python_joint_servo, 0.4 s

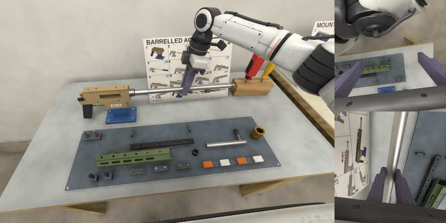R joints 86 22 -84 60 95 -88 -52, 580 -124 942, -6 19 -98, -100 0 6, 20. L joints 22 125 37 132 -23 102 -125, 167 256 1209, 0 0 -100, 0 100 0, 128. Torso joints 382. Base. Head -6 51. Camera 147 -8 1346, 63 -6 -78, -10 -99 0
right.servo_j([1.499, 0.387, -1.465, 1.049, 1.658, -1.534, -0.912])
right.gripper.move(0.020)
left.servo_j([0.388, 2.175, 0.643, 2.299, -0.404, 1.788, -2.177])
left.gripper.move(0.128)
torso.move(0.382)
base.move(0.000, 0.000, 0.000)
head.move(-0.103, 0.888)

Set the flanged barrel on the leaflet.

right.servo_j([1.501, 0.369, -1.457, 1.043, 1.660, -1.534, -0.899])
right.gripper.move(0.000)
left.servo_j([0.393, 2.172, 0.643, 2.302, -0.402, 1.789, -2.174])
